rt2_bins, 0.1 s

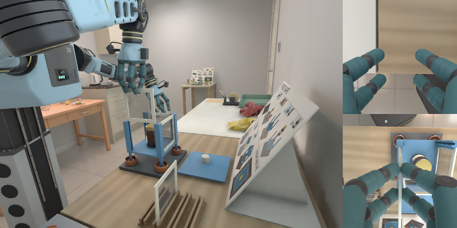R 365 -109 287, -13 7 -99, 45 89 1, 0, tips 19 -6 131, 19 8 131, -19 7 131, -19 -7 131. L 457 195 130, 35 -18 -92, -47 -88 -1, 36, tips 19 26 131, 19 -26 131, -19 -26 131, -19 26 131. Base. Camera 459 -677 349, 4 96 -26, 100 -6 -6

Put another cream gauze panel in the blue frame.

0 128 128 127 128 128 128 255 128 128 128 128 128 128 128 128 128 128 128 128 128 128 128 128 128 128 173 128 128 128 128 128 128 128 128 128 128 128 128 128 128 128
